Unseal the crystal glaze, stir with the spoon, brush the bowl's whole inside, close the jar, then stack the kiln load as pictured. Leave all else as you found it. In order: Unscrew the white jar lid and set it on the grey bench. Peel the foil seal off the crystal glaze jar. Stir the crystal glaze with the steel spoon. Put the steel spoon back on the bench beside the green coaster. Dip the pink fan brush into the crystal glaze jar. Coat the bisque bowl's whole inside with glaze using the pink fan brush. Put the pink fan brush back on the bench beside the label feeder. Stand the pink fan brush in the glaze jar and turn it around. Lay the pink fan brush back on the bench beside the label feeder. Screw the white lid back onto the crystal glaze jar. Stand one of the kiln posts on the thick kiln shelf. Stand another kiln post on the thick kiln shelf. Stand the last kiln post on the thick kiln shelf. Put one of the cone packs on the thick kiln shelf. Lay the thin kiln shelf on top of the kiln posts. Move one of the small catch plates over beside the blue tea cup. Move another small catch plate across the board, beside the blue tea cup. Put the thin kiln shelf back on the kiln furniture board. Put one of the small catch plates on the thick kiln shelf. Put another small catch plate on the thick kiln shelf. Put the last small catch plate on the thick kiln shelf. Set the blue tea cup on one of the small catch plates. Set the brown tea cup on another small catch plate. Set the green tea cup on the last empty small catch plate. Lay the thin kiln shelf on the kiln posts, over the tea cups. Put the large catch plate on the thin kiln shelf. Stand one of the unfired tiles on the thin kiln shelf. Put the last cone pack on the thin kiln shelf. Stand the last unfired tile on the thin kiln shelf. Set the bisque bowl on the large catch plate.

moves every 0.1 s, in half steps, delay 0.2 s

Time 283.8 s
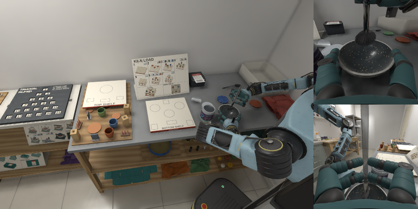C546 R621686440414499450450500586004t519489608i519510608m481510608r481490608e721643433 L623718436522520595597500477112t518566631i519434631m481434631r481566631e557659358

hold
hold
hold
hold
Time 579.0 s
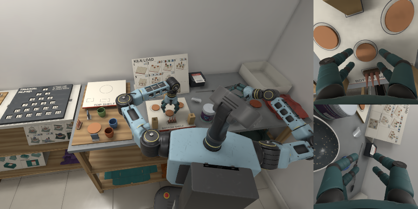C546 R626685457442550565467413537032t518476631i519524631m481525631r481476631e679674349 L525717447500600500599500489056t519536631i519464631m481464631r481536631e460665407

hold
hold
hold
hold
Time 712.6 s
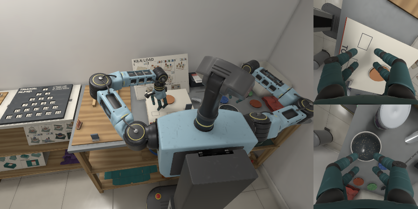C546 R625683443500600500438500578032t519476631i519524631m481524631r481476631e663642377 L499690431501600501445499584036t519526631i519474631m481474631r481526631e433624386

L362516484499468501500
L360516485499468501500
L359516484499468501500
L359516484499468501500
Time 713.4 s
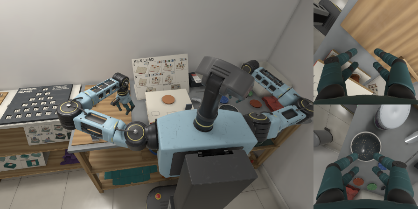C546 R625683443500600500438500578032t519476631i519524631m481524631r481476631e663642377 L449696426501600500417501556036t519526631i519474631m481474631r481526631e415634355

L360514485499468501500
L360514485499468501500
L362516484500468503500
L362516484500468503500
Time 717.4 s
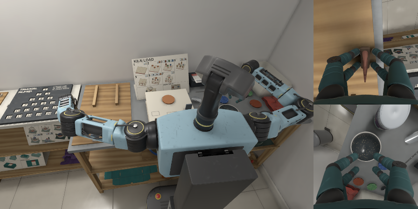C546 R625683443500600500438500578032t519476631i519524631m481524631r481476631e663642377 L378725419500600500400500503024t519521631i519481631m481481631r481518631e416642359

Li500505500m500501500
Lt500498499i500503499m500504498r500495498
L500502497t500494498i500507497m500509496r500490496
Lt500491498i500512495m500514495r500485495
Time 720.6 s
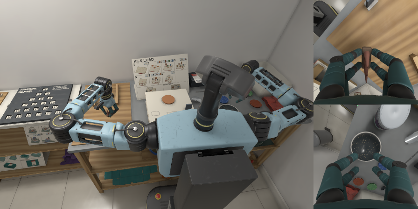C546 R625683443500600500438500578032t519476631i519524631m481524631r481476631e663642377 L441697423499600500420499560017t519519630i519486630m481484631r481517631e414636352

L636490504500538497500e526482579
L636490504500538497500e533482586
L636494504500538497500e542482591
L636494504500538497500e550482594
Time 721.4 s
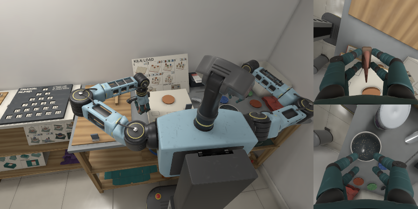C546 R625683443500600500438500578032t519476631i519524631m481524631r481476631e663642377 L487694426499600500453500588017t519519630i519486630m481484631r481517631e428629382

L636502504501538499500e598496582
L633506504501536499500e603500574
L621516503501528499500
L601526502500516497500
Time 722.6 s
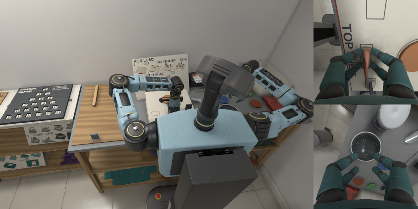C546 R625683443500600500438500578032t519476631i519524631m481524631r481476631e663642377 L528702428500600499485500599017t519519630i519485631m481484631r481517631e457632403

Lt500498500i500503499m500504499r500496499
Lt500501500i500499500m500499500r500501500
Lt500503500i500497500m500497500r500503500
Lt500505500i500495500m500495500r500505500
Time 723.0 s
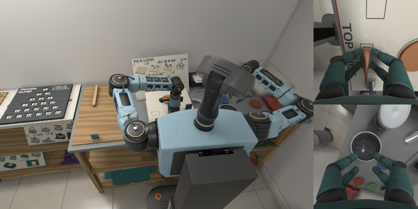C546 R625683443500600500438500578032t519476631i519524631m481524631r481476631e663642377 L528702428500600500485500599019t519520631i519484631m481483631r481518631e457632403

Lt500507500i500490500m500491500r500508500
Lt500503501i500492500m500491500r500508500
Lt500501500i500495500m500492499r500508500
L499498499
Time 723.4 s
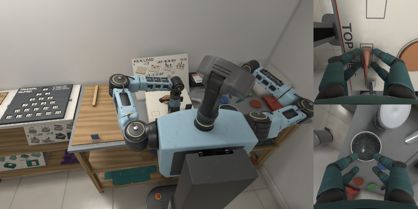C546 R625683443500600500438500578032t519476631i519524631m481524631r481476631e663642377 L528702428500600499485501599031t519525631i519478631m481478631r481522631e457632403

L499484499m500500499r500503500
L499466499m500502500r500499500
L497444497r500497500
L498430496
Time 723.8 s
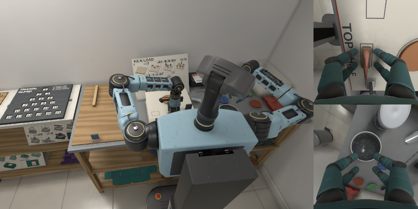C546 R625683443500600500438500578032t519476631i519524631m481524631r481476631e663642377 L528700428500600499485501599034t519525631i519475631m481473630r481528631e456631403

L498422496
L500426497
L499450499
L499476499500500500500
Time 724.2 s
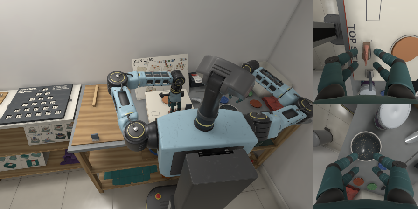C546 R625683443500600500438500578032t519476631i519524631m481524631r481476631e663642377 L528688428500600500485500599034t519525631i519475631m481474631r481526631e456625402

hold
hold
L497500497
hold
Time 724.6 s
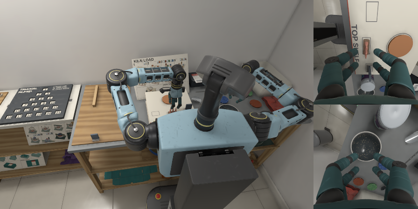C546 R625683443500600500438500578032t519476631i519524631m481524631r481476631e663642377 L528683428500600500485500599034t519525631i519475631m481474631r481525631e456624402

hold
L497500497
L494500497
hold
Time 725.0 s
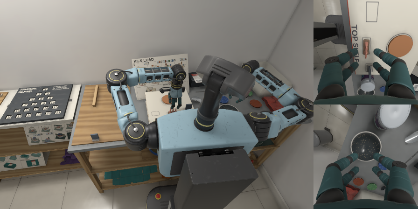C546 R625683443500600500438500578032t519476631i519524631m481524631r481476631e663642377 L528683428500600500485500599034t519525631i519475631m481474631r481525631e456624402

hold
hold
hold
hold
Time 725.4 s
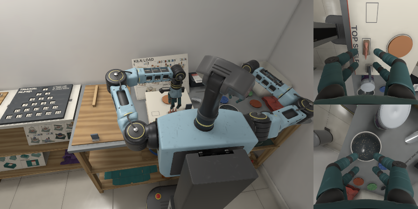C546 R625683443500600500438500578032t519476631i519524631m481524631r481476631e663642377 L527683428500600500485500599034t519525631i519475631m481474631r481525631e455624402

hold
hold
hold
hold
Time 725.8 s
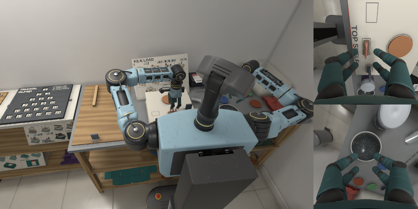C546 R625683443500600500438500578032t519476631i519524631m481524631r481476631e663642377 L527683428500600500485500599034t519525631i519475631m481474631r481525631e455624402

hold
hold
hold
hold
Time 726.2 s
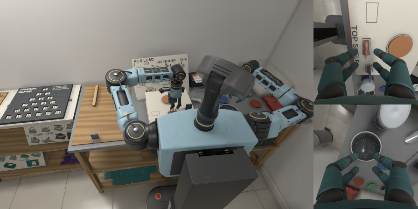C546 R625683443500600500438500578032t519476631i519524631m481524631r481476631e663642377 L527683428500600500485500599034t519525631i519475631m481474631r481525631e455624402

hold
hold
hold
hold
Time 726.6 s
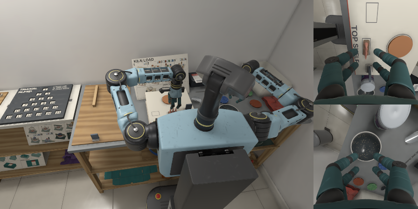C546 R625683443500600500438500578032t519476631i519524631m481524631r481476631e663642377 L527683428500600500485500599034t519525631i519475631m481474631r481525631e455624402

hold
hold
hold
hold
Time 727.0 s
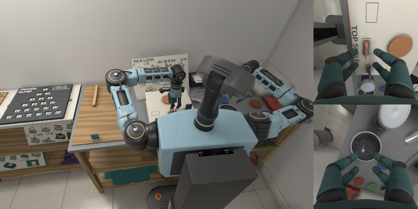C546 R625683443500600500438500578032t519476631i519524631m481524631r481476631e663642377 L527683428500600500485500599034t519525631i519475631m481474631r481525631e455624402

hold
L451494486t500496500i500505500m500504500r500495500
L404488473
L370486462500498500500t500496500i500505500r500495500
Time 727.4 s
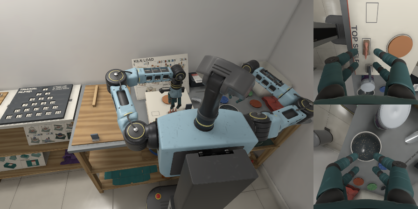C546 R626684443500600500438500578032t519476631i519524631m481524631r481476631e663642377 L525683427500600500485500599032t519524631i519476631m481475631r481525631e453624401

L362490457500498500500t500497500m500504500r500497500
L363496458i500505499r500496499e396508407
L365500459499498501500i500501500r500499500
L365502459t500498500i500505499m500503500r500496499
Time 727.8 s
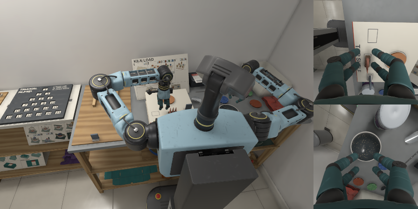C546 R625683443500600500438500578032t519476631i519524631m481524631r481476631e663642377 L505681421501600501484499599024t519520631i519480631m481479631r481520631e433625386

L363504461t500501500i500499500m500499500r500501500
L362506459499498501500t500500501m500500501
L363508458
L365510459
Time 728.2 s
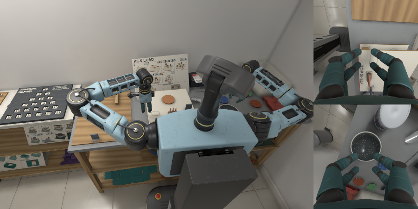C546 R625683443500600500438500578032t519476631i519524631m481524631r481476631e663642377 L481682415501600501483500599020t519519631i519483631m481481631r481518630e418630364

L365512459499498504500r500500501
L365516459t500500499
L365520459499498504500
L366524461499498501500
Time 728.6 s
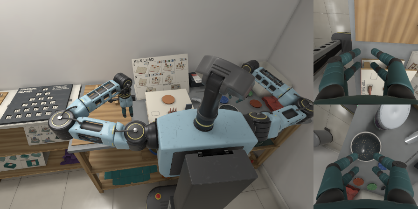C546 R625683443500600500438500578032t519476631i519524631m481524631r481476631e663642377 L456684408501600501482500598022t519519632i519481631m481481632r481520631e413636341

L366528461499498501500e512526417
L368536462e513524428
L373546462500498503500e514520443
L382562464e513516455
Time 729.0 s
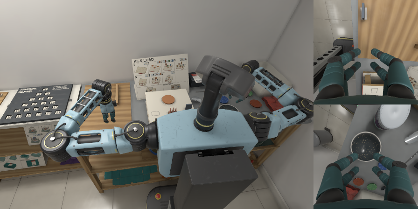C546 R625683443500600500438500578032t519476631i519524631m481524631r481476631e663642377 L432689401501600500481500598022t519519631i519481631m481481632r481519631e415641325

L396570469500498503500
L431554478
hold
hold
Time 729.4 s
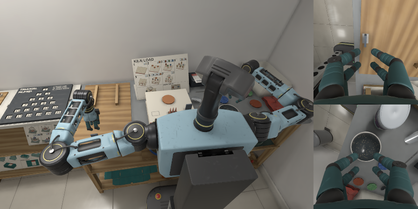C546 R625683443500600500438500578032t519476631i519524631m481524631r481476631e663642378 L412700395501600500480500598022t519519631i519481631m481481632r481519631e416643319

L500500497
hold
hold
hold
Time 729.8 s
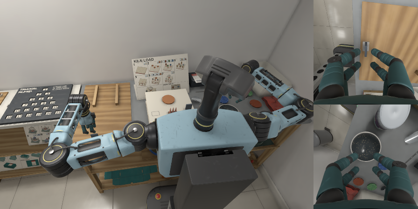C546 R625683443500600500438500578032t519476631i519524631m481524631r481476631e663642378 L409702395500600500480500598022t519519631i519481631m481481632r481519631e417643318

L501498499
L504498498
hold
hold
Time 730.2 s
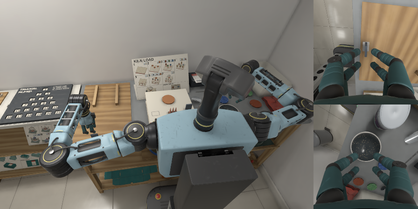C546 R625683443500600500438500578032t519476631i519524631m481524631r481476631e663642378 L409702395500600500480500598022t519519631i519481631m481481632r481519631e417643318

hold
hold
hold
hold
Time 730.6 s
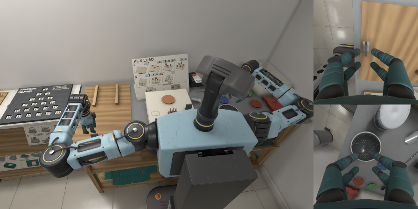C546 R625683443500600500438500578032t519476631i519524631m481524631r481476631e663642378 L409702395500600500480500598022t519519631i519481631m481481632r481519631e417643318

hold
hold
hold
hold
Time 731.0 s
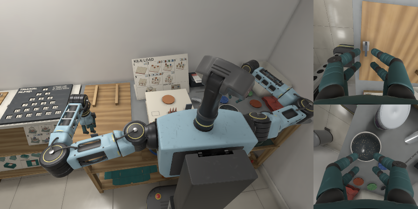C546 R625683443500600500438500578032t519476631i519524631m481524631r481476631e663642378 L409702395500600500480500598022t519519631i519481631m481481632r481519631e417643318

L503522500500504500500
L504546501500508500500
L504564501500508500500
L503564500501506501500
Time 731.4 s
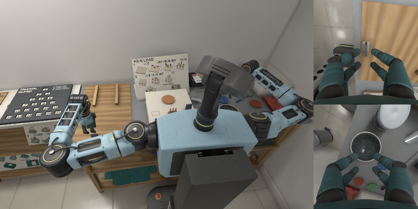C546 R625683443500600500438500578032t519476631i519524631m481524631r481476631e663642378 L410705395500600500482500598022t519519631i519481631m481481632r481519631e416643319

L501554499501504501500
L501542499
L501524499
hold
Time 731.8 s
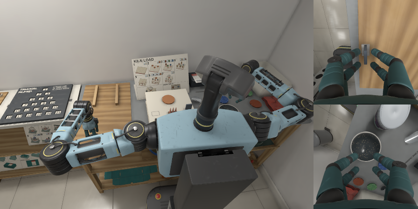C546 R625683443500600500438500578032t519476631i519524631m481524631r481476631e663642378 L410715395500600500485500599022t519519631i519481631m481481632r481519631e416642321

hold
hold
Lt500496500i500504500m500506499r500494499
hold
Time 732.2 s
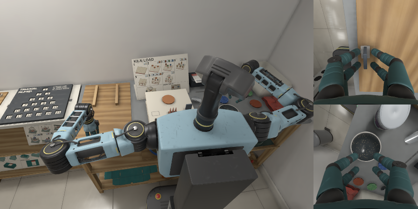C546 R625683443500600500438500578032t519476631i519524631m481524631r481476631e663642377 L410717395500600500485500599022t519519631i519481631m481481632r481519631e416642321

Li500505500
Lt500496500i500505500m500505500r500495500
Lt500496500i500505500m500504500r500496500
Lt500496500i500505500m500504500r500496500
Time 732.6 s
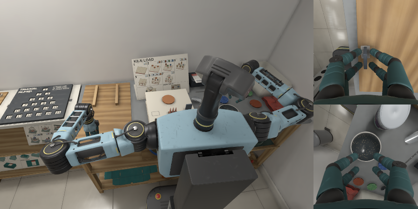C546 R625683443500600500438500578032t519476631i519524631m481524631r481476631e663642378 L410717395500600500485500599014t519515631i519485631m481486631r481514631e416642321

Lt500496500i500505500m500505500r500496500
Lt500496500i500505500r500498500
Lt500499500i500502499m500502499r500498499
Lt500497498i500507497m500506497r500493497
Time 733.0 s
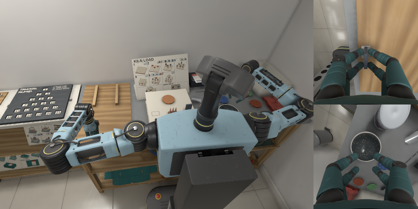C546 R625683443500600500438500578032t519476631i519524631m481524631r481476631e663642378 L410717395500600500485500599006t519511631i519489631m481489631r481511631e416642321

Lt500494496i500511494m500511494r500488494
Lt500492496i500513494m500513494r500487494
Lt500493497
L501490499i500511495m500511495
